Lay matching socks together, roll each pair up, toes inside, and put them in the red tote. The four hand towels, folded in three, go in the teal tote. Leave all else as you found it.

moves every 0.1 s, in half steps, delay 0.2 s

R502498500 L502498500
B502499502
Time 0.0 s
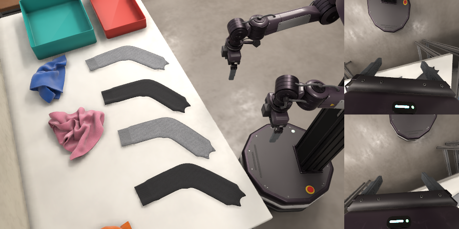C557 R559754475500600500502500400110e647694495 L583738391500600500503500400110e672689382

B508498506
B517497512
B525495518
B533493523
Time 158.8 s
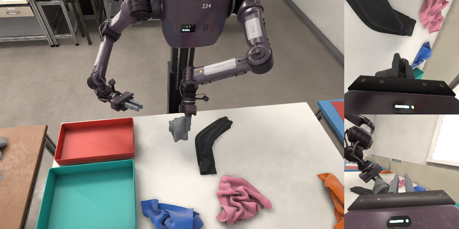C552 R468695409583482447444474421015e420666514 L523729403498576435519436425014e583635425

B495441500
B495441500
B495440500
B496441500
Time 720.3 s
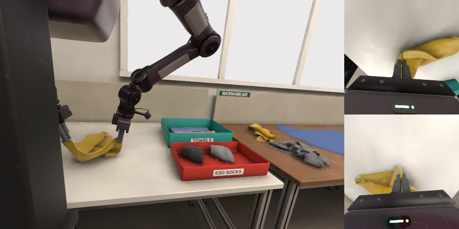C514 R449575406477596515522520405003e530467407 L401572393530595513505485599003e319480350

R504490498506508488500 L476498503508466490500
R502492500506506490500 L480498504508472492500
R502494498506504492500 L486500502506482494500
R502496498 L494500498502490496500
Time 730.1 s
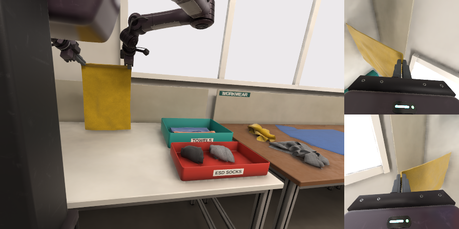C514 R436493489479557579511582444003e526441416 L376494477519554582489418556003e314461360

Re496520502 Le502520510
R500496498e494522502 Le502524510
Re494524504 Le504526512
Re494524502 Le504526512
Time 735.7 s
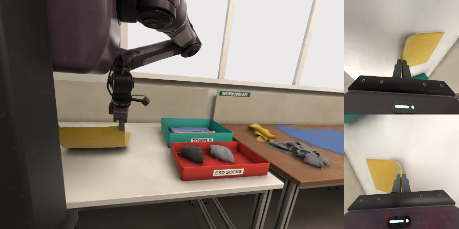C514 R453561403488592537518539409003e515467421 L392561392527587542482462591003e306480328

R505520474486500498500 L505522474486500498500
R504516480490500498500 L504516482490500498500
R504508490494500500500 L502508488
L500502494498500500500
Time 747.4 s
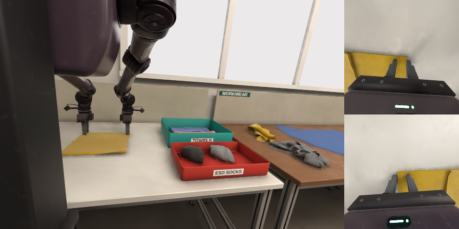C514 R437595479500600500519500402028e464488417 L378595468500600500481500598026e381492396

R502502492
R502502492500500500497
L500498492500498500497
R502502494500500500497 L500500492
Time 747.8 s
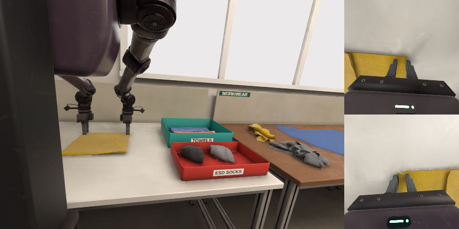C514 R438595479500600500519500402022e464489417 L378595468500600500481500598023e381492396

L500500492500500500497
R502502494502500500497
L498500492500500500497
R502502492500500500497
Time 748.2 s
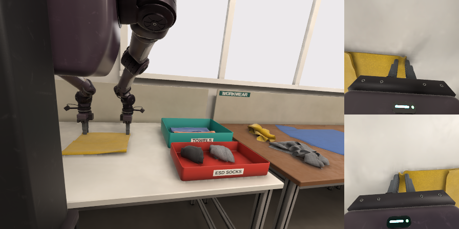C514 R438595479500600499519499402018e463490416 L378595468500600500481500598018e381492396

L500502492500500500497
R502504494502500500497 L500500492
L500500490500500500497
R504502492500500500497
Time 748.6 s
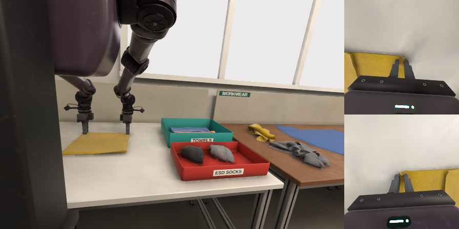C514 R438595479500600499519499402013e462490416 L378594468500600500481500598014e381492396

L498500492500500500497
R504504494500500500497
hold
R504502492502500500500
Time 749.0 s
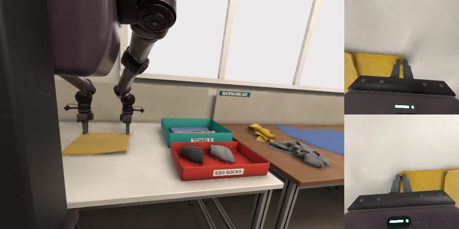C514 R437595479500600500519500402007e463489416 L378594468500600500481500598009e381491396

L498502492
hold
R504502492500500500508
hold
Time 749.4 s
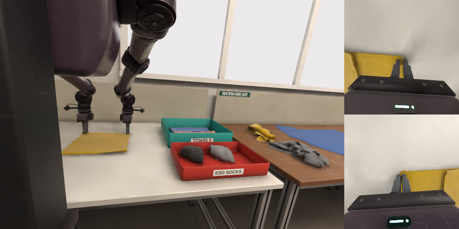C514 R437595479500600500519500402004e463489416 L378595468500600500481500598009e381491396

hold
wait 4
R504502492500500498490
hold
hold
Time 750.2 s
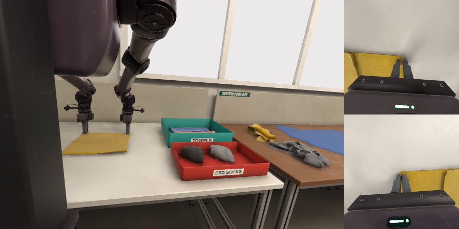C514 R437595479500600500519500402004e463489416 L378594468500600500481500598009e381491396

hold
hold
hold
hold
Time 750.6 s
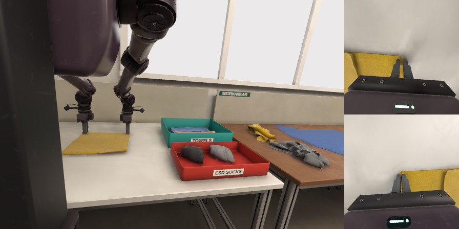C514 R437595479500600500519500402003e462490416 L378594468500600500481500598009e381491396

L500500492
L500498492
hold
L498498492
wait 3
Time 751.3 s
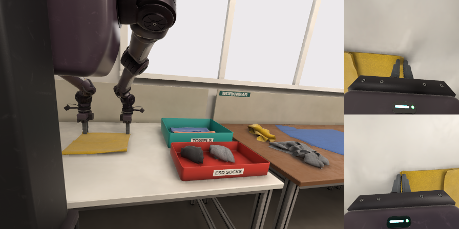C514 R437595479500600500519500402003e462490416 L378594468500600500481500598009e381491397

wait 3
L500498492500500500497
L500498492500500500497
L498500492500500500497
hold
hold
L500500492
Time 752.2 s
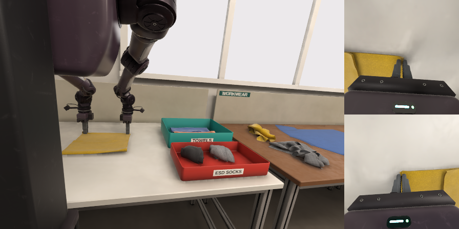C514 R437595479500600500519500402003e462490416 L378594468501600500481500598005e381491397

hold
L498500492500500502507
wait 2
L500498492
hold
L500500492
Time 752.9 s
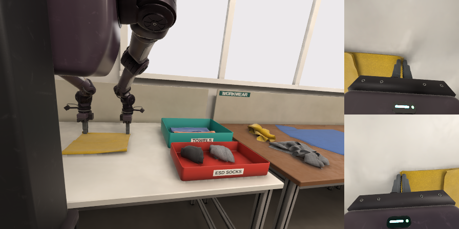C514 R437595479500600500519500402003e462490416 L378594468500600500481500598005e381491397

hold
hold
hold
L500500492500500500490
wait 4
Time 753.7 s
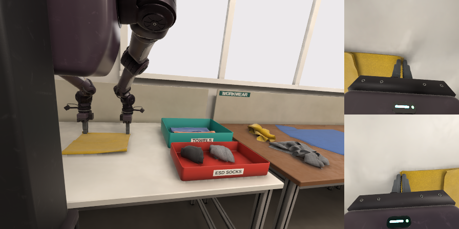C514 R437595479500600500519500402003e462490416 L378594468500600500481500598006e381491397

hold
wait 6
R506496492502500500500 L496494490502498500500e482488506
R506484490504500500500 L496484488504498502500e460470513
R506470486506500502500 L498470484504500502500e428454514
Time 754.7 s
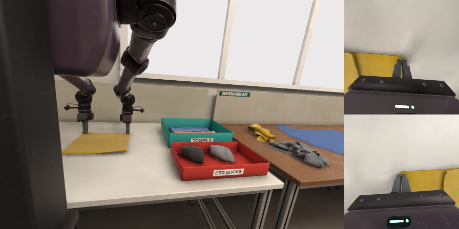C514 R437595479500600500519500402003e462490416 L378594468500600500481500598004e381491397

R504454484508500502500 L502454480506500502500e412450508
R504448480508500502500e566466520 L503448478508500500500e418458498
R505450476508500502500 L503452474508500500500
R505452474508500502500 L503454470508500502500
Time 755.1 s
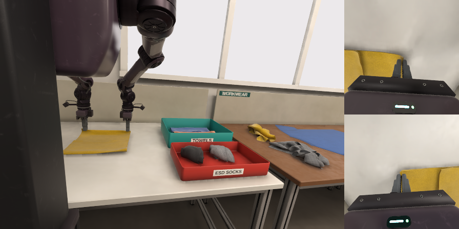C514 R438587477499600506519506402003e482479424 L378586466499600506480494598004e360479398

R507454472510502500500 L505454470510500502500
R509454464512500502500 L507454464512500502500
R509454456514500502500 L509456454514500502500
R509460448516500502500 L509460448514500502500
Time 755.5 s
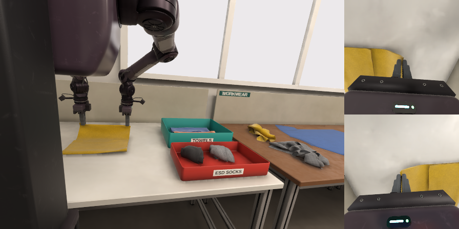C514 R439578472498599512519513403003e492474425 L379577461497599513480487597004e349473396

R509468446516500502500 L509468446514500502500
R509476446516500502500 L509476444516500504500
R511482442516500502500e536490491 L509484442516500504500
R511490440516500502500e530494491 L511488442516500502500e472492481
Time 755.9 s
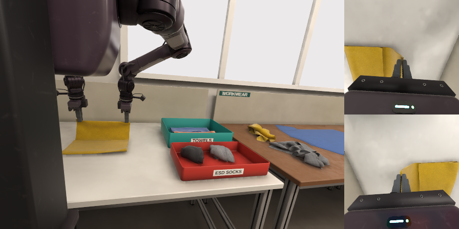C514 R441569461495597524518525405003e506469424 L381569450495597524481476595004e336468389

R511494440516500502500e524502491 L511492440516500502500
R511502440516500502500e524508493 L511502438516500504500
R511510440516500502500e514514492 L511512440516500504500
R511518442516500502500e510518494 L509518442516500502500
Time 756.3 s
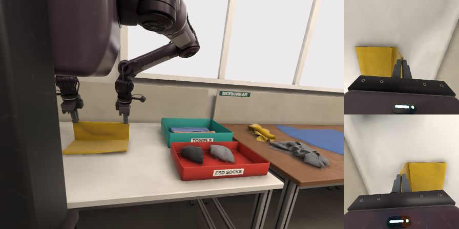C514 R444568447493593537518538409003e516468421 L384567435492593537481462591004e329467384

R509522446516500504500 L509520446516500502500
R509526452516500502500 L509526450516502502500
R509530454514500502500 L509532454514502502500
R507536458514500502500 L507536458514500502500
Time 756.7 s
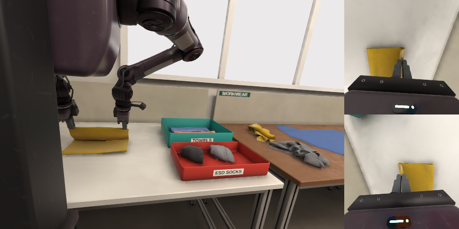C514 R446572437491588547517547414003e518471420 L386571425491588546482453586004e327470382

R505540464512500502500e482518504 L507538464514500502500e516520508
R505540472510500502500 L505538472510500502500e524512517
R504538480 L502538480506500502500e524512517
R504538484504500500500 L502540486e522516513
